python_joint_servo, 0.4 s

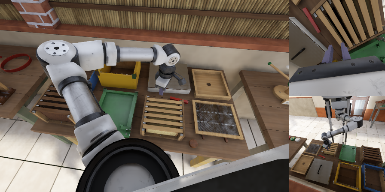R joints -27 102 100 116 83 77 46, 619 -218 172, 0 1 -100, -72 69 1, 25. Torso joints 668. Base. Head -15 54. Camera 240 -18 710, 56 -15 -81, -26 -97 0
arm.servo_j([-0.470, 1.779, 1.738, 2.033, 1.454, 1.337, 0.806])
arm.gripper.move(0.025)
torso.move(0.668)
base.move(0.000, 0.000, 0.000)
head.move(-0.259, 0.951)

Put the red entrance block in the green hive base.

arm.servo_j([-0.203, 1.692, 1.819, 1.779, 1.507, 1.305, 0.632])
